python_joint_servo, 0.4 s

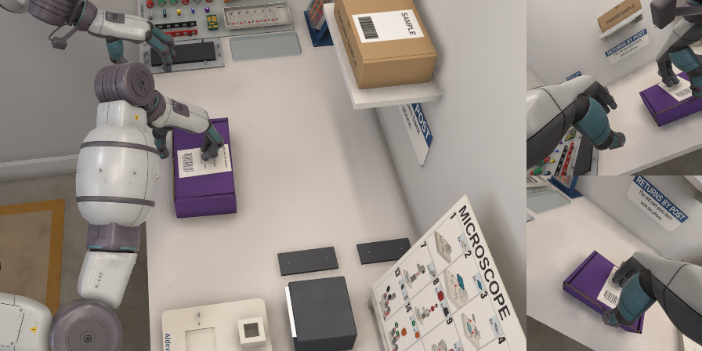R joints 96 13 -58 105 36 -108 64, 717 116 96, -12 -1 -99, 99 4 -12, 68, tips 21 14 153, 30 103 155, 6 102 154. L joints 84 80 -47 135 46 -63 63, 657 320 152, 27 -8 -96, -96 -3 -27, 59, tips 21 -19 153, 30 -98 155, 6 -98 155. Torso joints 327. Base. Camera 759 -731 1132, 9 59 -81, 99 -15 0
right.servo_j([1.683, 0.226, -1.019, 1.833, 0.637, -1.887, 1.109])
right.gripper.move(0.068)
right.move_thumb(0.021, 0.014, 0.153)
right.move_index(0.030, 0.103, 0.155)
right.move_middle(0.006, 0.102, 0.154)
left.servo_j([1.461, 1.404, -0.819, 2.356, 0.797, -1.099, 1.099])
left.gripper.move(0.059)
left.move_thumb(0.021, -0.019, 0.153)
left.move_index(0.030, -0.098, 0.155)
left.move_middle(0.006, -0.098, 0.155)
torso.move(0.327)
base.move(0.000, 0.000, 0.000)

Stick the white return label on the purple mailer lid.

right.servo_j([1.772, 0.294, -1.159, 1.934, 0.757, -1.856, 1.279])
right.gripper.move(0.067)
right.move_thumb(0.021, 0.014, 0.154)
right.move_index(0.030, 0.101, 0.155)
left.servo_j([1.459, 1.402, -0.820, 2.353, 0.796, -1.098, 1.098])
left.gripper.move(0.058)
left.move_index(0.030, -0.097, 0.155)
left.move_middle(0.006, -0.097, 0.155)
